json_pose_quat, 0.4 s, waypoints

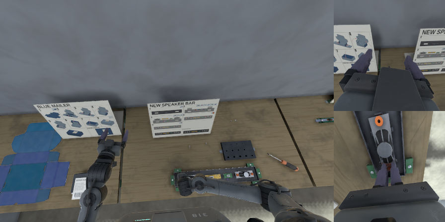R 85 -87 34, 0 0 -100, -100 0 0, 13. L 371 252 312, 89 -6 -46, -15 -98 -15, 94. Base. Head -4 68. Camera 217 -4 945, 38 -3 -93, -7 -100 0
{"right": {"position": [0.085, -0.087, 0.034], "rotation": [0.001, 0.708, -0.706, 0.001], "gripper": 0.013}, "left": {"position": [0.371, 0.252, 0.312], "rotation": [0.024, -0.848, 0.101, -0.521], "gripper": 0.094}, "base": [0.000, 0.000, 0.000], "head": [-0.070, 1.185]}

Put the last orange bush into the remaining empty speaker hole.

{"right": {"position": [0.085, -0.087, 0.032], "gripper": 0.028}}
